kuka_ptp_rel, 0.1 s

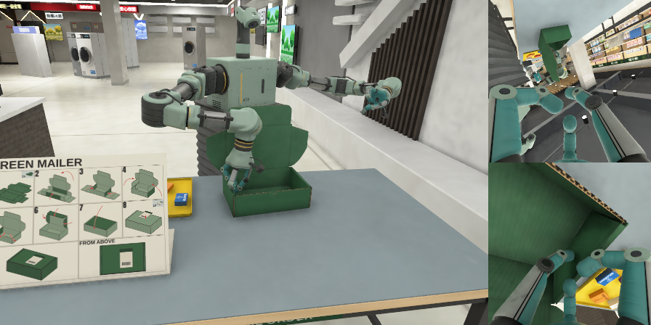R joints 80 58 -93 119 -139 114 -42, 400 -319 59, -7 -17 -98, -39 -90 18, 10, tips 0 0 147, 17 10 107, -16 10 106. L joints 44 72 -36 86 -58 93 -6, 460 330 273, 14 -96 -23, 97 18 -16, 9, tips 0 0 147, 16 -10 108, -17 -9 108. Torso joints 325. Base. Camera 1152 -873 553, -72 57 -39, 61 79 2

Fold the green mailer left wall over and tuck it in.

R: PTP_REL {A1 1.03, A2 -1.45, A3 -1.62, A4 -0.38, A5 -1.25, A6 2.16, A7 0.08}
R: GRIP(7.9)
L: PTP_REL {A1 0.00, A2 -0.01, A3 -0.01, A4 -0.05, A5 -0.01, A6 0.04, A7 -0.04}
